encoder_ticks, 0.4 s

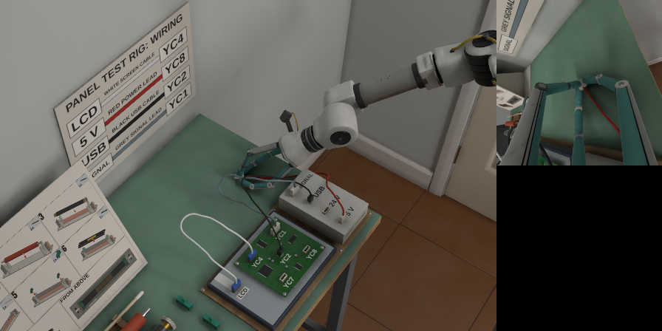R joints 59 53 -90 76 -106 11 3, 701 -230 17, 69 34 -64, -58 -28 -77, 8, tips 0 -2 198, 15 6 199, -12 5 199. Torso joints 479. Base. Camera 172 761 1437, 29 -56 -78, -89 -46 0
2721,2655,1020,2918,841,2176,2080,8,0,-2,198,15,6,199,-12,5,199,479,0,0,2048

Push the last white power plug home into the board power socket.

2724,2662,1031,2934,821,2192,2099,0,0,0,197,5,4,196,-2,2,196,479,0,0,2048
